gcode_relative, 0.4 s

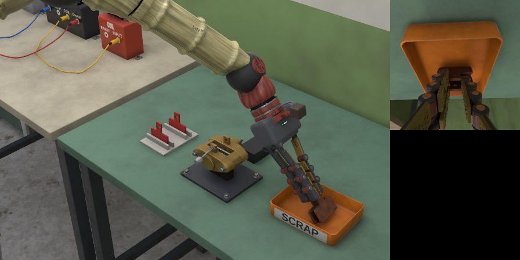R 820 -305 914, 26 -56 -78, 91 41 0, 17. Camera 230 -1146 1752, 31 77 -56, 92 -40 -4

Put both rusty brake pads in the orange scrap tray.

G91 G1 X0.0 Y-0.1 Z0.0 A0.0 B0.0 C0.0 S34.4
